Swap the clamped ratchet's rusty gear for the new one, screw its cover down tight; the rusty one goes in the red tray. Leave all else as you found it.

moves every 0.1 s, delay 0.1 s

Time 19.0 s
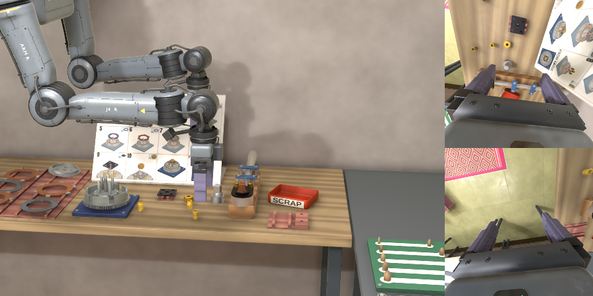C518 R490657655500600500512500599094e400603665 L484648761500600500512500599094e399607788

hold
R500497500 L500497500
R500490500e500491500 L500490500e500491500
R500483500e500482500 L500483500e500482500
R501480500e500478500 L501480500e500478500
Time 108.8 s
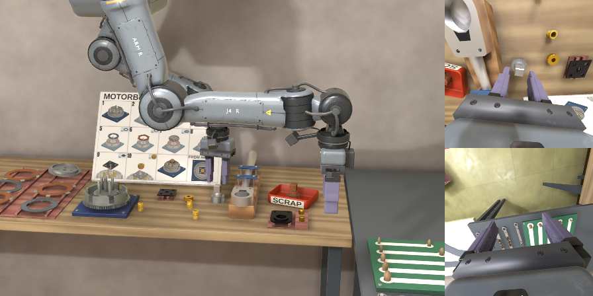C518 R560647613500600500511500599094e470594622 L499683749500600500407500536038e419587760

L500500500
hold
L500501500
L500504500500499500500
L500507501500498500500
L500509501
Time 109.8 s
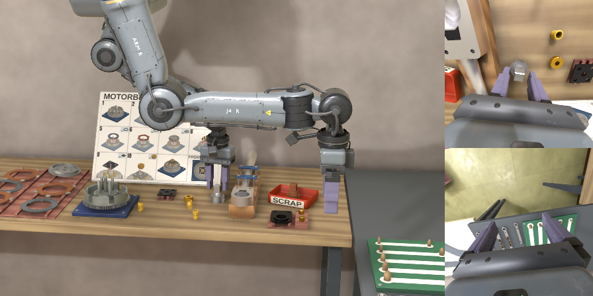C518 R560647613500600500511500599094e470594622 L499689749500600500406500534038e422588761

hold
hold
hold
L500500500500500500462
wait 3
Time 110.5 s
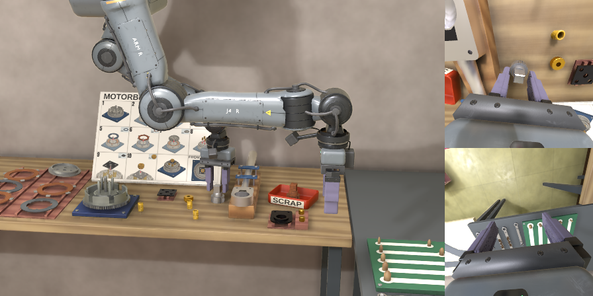C518 R560647613500600500511500599094e470594622 L499690749500600500406500534038e422588761

hold
hold
hold
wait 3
L500488500
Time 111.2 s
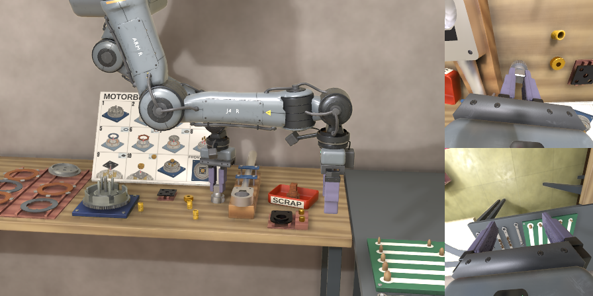C518 R560647613500600500511500599094e470594622 L499690749500600500406500534018e422588761

L500474500e489494500
L500463499
L503456495
L511459481
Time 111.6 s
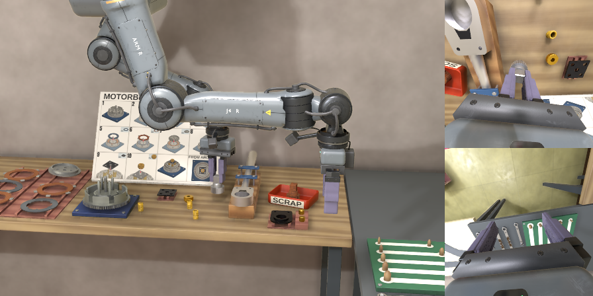C518 R560647613500600500511500599094e470593622 L499680749500600500406500534018e418586760

L521468467
L528482455
L530494450
L526505456
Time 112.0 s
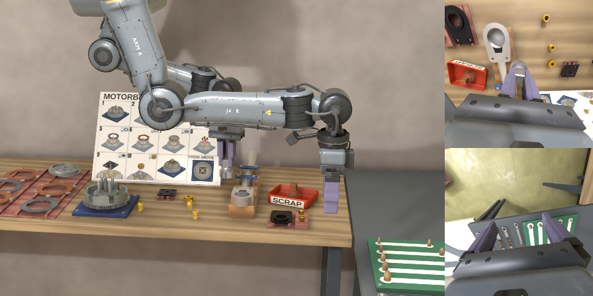C518 R560647613500600500511500599094e470593622 L507666735500600500406500534018e423589758

L520511466
L510512481
L503510494
L500507500
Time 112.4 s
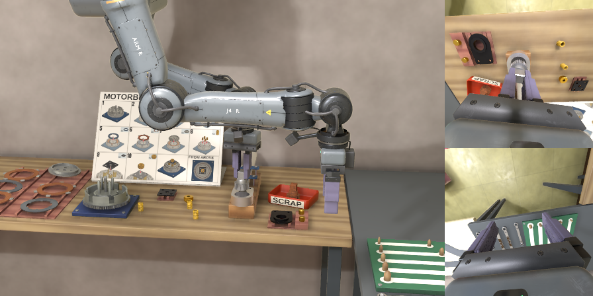C518 R560647612500600500511500599094e470593622 L516670720500600500406500534018e437594759

L500503500
hold
hold
hold
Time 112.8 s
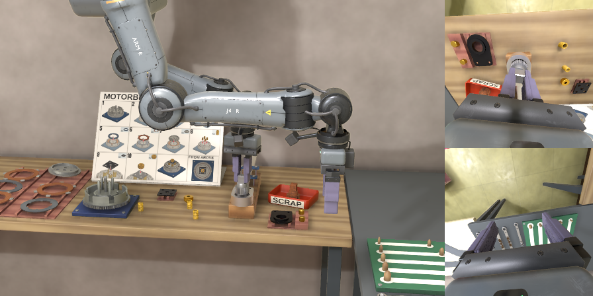C518 R560647613500600500511500599094e470593622 L516672720500600500406500534018e437594759

hold
L500503500
L500507500
L501508500
L500508500
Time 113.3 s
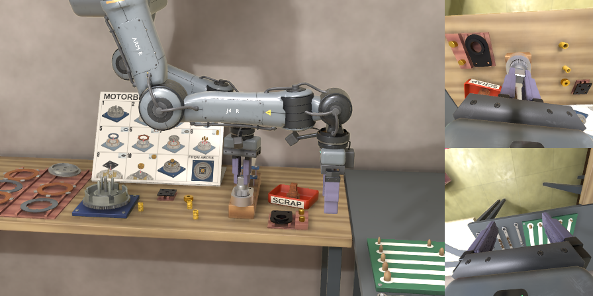C518 R560647613500600500511500599094e470593622 L516674720500600500406500534018e438594759

L500509500
L500509500
L500510500
L500509500
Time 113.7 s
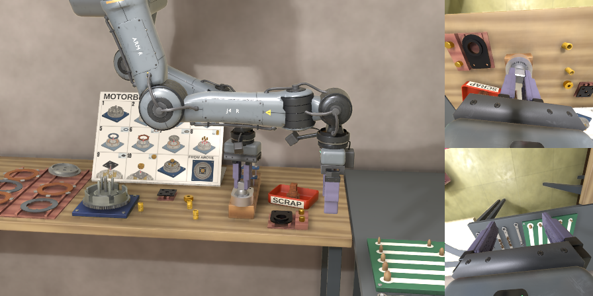C518 R560647613500600500511500599094e470593622 L516678721500600500406500534018e439594759

hold
hold
L499503500
L499500500
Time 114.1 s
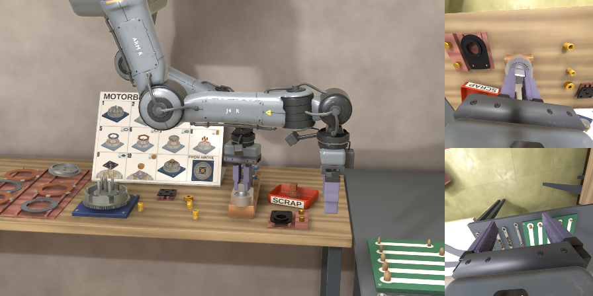C518 R560647613500600500511500599094e470593622 L516678721500600500406500534018e439594759

L499499500
hold
hold
L500500500500500500514
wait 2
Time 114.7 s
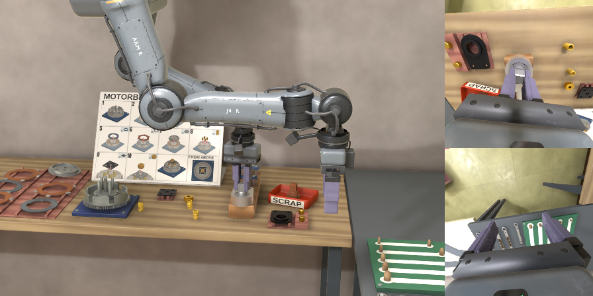C518 R560647613500600500511500599094e470593622 L516678721500600500406500534018e439594759

hold
hold
hold
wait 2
L500492500500500500522
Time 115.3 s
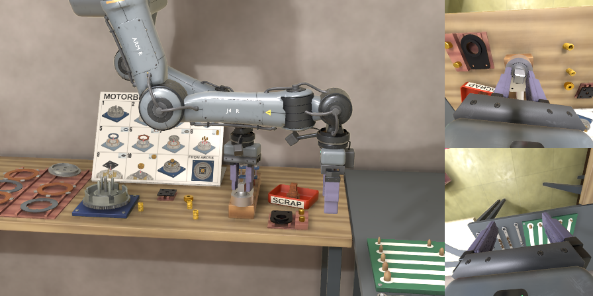C518 R560647613500600500511500599094e470593622 L516678721500600500406500534032e439594759

L501483499
L506479496500498500500
L515481491500496500500
L531497483500493500500
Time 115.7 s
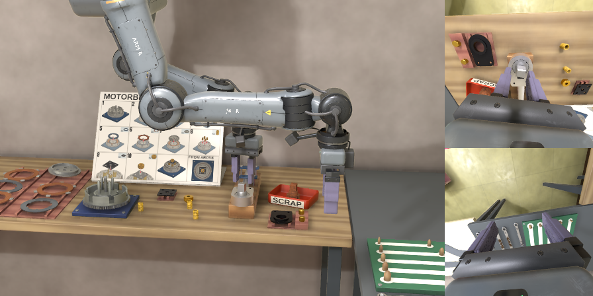C518 R560647613500600500511500599094e470593622 L519670719500600500405500531048e439595757

L543514476500491500500
L547523473500491500500e553506476
L542526475500491500500e552502477
L529529484500492500500
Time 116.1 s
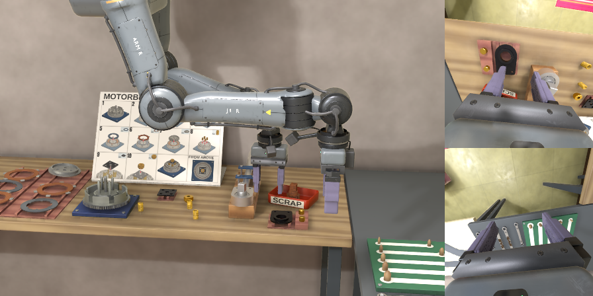C518 R560647613500600500511500599094e470593622 L536678709500600500402500519054e456597749

L515531491500494500500
L505524497
L501514499
L499508501
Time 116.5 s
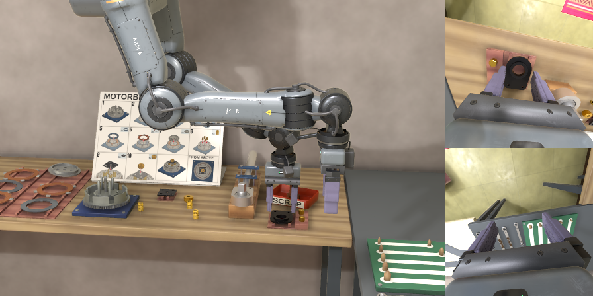C518 R560647613500600500511500599094e470593622 L543689706500600500401499512054e469596743

L499504500
hold
hold
hold
L501504500
